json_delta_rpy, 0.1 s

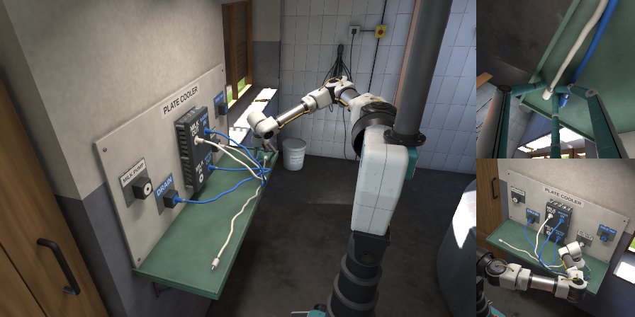R 501 -525 13, 4 -40 -92, 99 14 -2, 21, tips 0 -28 200, 5 3 199, -14 7 200. Base. Camera 99 709 782, 35 -79 -50, -92 -38 -4

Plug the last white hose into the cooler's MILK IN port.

{"arm": {"grip": 0.08, "thumb": {"thumb_x": 0.0, "thumb_y": 7.5, "thumb_z": 0.0}, "index": {"index_x": -2.1, "index_y": -0.8, "index_z": 0.0}}}
